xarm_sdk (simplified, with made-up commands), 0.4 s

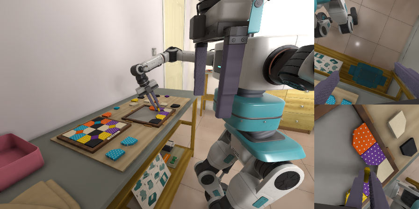R 427 -240 859, -40 -11 -91, -88 -24 41, 12. L 321 299 1081, 0 0 -100, 0 100 0, 128. Base. Camera 440 590 1180, -2 -94 -34, -100 3 -4
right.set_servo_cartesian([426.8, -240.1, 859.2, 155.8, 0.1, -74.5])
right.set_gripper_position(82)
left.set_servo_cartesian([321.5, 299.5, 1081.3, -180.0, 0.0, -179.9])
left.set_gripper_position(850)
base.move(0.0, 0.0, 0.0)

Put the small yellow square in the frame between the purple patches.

right.set_servo_cartesian([427.0, -241.2, 855.6, 155.7, 0.1, -74.5])
right.set_gripper_position(56)
